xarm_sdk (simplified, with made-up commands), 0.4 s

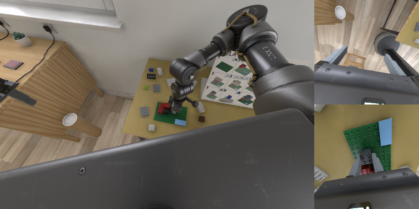R 357 -171 45, 0 1 -100, -91 42 0, 31. L 381 406 321, 0 0 -100, -33 -94 1, 110. Camera 111 -12 626, 45 -10 -89, -21 -98 0
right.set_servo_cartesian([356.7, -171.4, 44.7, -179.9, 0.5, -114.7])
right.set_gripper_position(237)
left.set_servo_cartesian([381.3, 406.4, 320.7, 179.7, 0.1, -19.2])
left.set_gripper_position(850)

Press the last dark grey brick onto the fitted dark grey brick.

right.set_servo_cartesian([356.7, -172.3, 44.5, -180.1, 0.5, -114.8])
right.set_gripper_position(316)
left.set_servo_cartesian([382.6, 406.1, 320.9, 179.7, 0.1, -19.2])
